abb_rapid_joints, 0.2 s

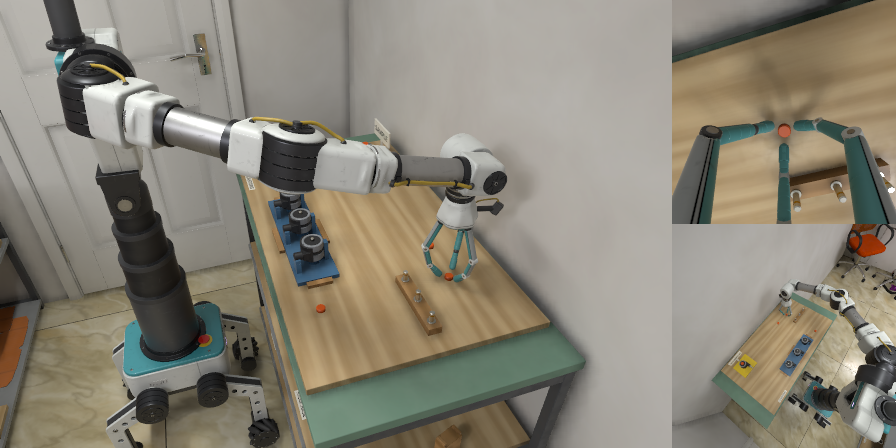R joints 85 43 -100 45 -84 75 -43, 683 -401 38, 0 0 -100, -71 -71 0, 32, tips 0 -22 199, 19 11 200, -19 11 199. Torso joints 336. Base. Camera 211 -1129 782, 22 78 -59, 96 -30 -3
MoveAbsJ [85.1,43.0,-99.7,45.1,-83.6,75.1,-43.1], vmax, fine, tool0;
g_MoveTo 31.5;
Set_thumb [0.0,-22.2,199.5];
Set_index [19.2,11.2,199.5];
Set_middle [-19.1,11.0,199.0];
Set_torso [336.1];
Set_base [0.0,0.0,0.0];

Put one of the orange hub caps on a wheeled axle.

MoveAbsJ [84.8,42.7,-99.8,44.7,-83.7,74.9,-43.5], vmax, fine, tool0;
g_MoveTo 31.7;
Set_thumb [0.0,-22.0,199.6];
Set_index [19.7,10.8,199.4];
Set_middle [-19.4,11.3,199.1];
